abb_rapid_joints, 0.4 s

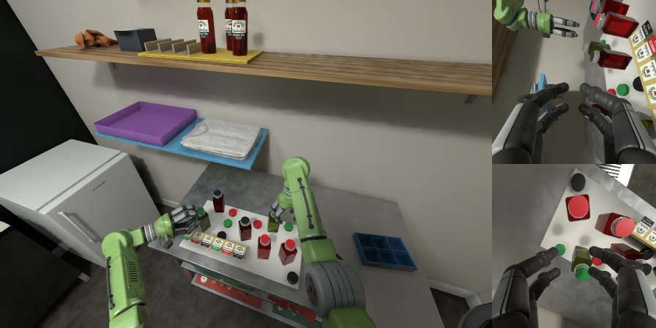R joints -3 -6 80 36 55 -143 -42, 534 -178 202, -1 -2 -100, -19 98 -2, 45, tips 18 -31 146, 18 31 146, -18 31 146, -18 -31 146. L joints 31 -19 54 58 118 -113 -43, 528 175 227, 48 -86 -16, -18 8 -98, 15, tips 18 16 147, 18 -16 146, -18 -15 147, -18 16 146. Torso joints 776. Base. Camera 118 -2 833, 76 -2 -65, -3 -100 0
T_ROB_R: MoveAbsJ [-3.1,-5.6,79.9,35.5,54.8,-142.8,-42.0], vmax, fine, tool0;
T_ROB_R: g_MoveTo 45.2;
T_ROB_R: Set_thumb [18.4,-30.6,146.4];
T_ROB_R: Set_index [18.4,30.6,146.4];
T_ROB_R: Set_middle [-18.4,30.6,146.4];
T_ROB_R: Set_ring [-18.4,-30.5,146.4];
T_ROB_L: MoveAbsJ [30.8,-18.9,54.1,57.9,118.0,-112.5,-43.5], vmax, fine, tool0;
T_ROB_L: g_MoveTo 15.3;
T_ROB_L: Set_thumb [18.4,15.7,146.7];
T_ROB_L: Set_index [18.4,-15.6,146.5];
T_ROB_L: Set_middle [-18.4,-15.2,146.6];
T_ROB_L: Set_ring [-18.4,15.5,146.4];
Set_torso [776.5];
Set_base [0.0,0.0,0.0];

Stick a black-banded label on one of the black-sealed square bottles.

T_ROB_R: MoveAbsJ [-16.8,2.4,76.1,27.2,49.8,-134.7,-20.8], vmax, fine, tool0;
T_ROB_R: Set_index [18.4,30.7,146.5];
T_ROB_R: Set_middle [-18.4,30.8,146.5];
T_ROB_R: Set_ring [-18.4,-30.7,146.5];
T_ROB_L: MoveAbsJ [32.6,-19.2,49.0,53.8,121.6,-119.3,-49.9], vmax, fine, tool0;
T_ROB_L: g_MoveTo 15.6;
T_ROB_L: Set_thumb [18.4,15.9,147.0];
T_ROB_L: Set_index [18.4,-15.8,146.5];
T_ROB_L: Set_middle [-18.4,-15.8,146.5];
T_ROB_L: Set_ring [-18.4,15.8,146.5];
Set_base [0.1,0.0,0.0];
